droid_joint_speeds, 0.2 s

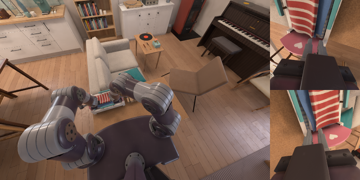R joints -37 30 63 67 -79 13 24, 429 30 150, 37 0 -93, 93 1 37, 19. L joints -1 13 85 67 -111 13 18, 429 230 150, 34 20 -92, -94 7 -33, 19. Torso joints 845. Base. Camera 7 -19 946, 50 -16 -85, -30 -95 0

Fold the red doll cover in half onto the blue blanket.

[0.05, 0.11, -0.63, 0.57, 0.38, -0.10, -0.41, 0.79, 0.04, 0.11, -0.58, 0.52, 0.30, -0.07, -0.30, 0.77, 0.000, 0.000, 0.000, 0.00]
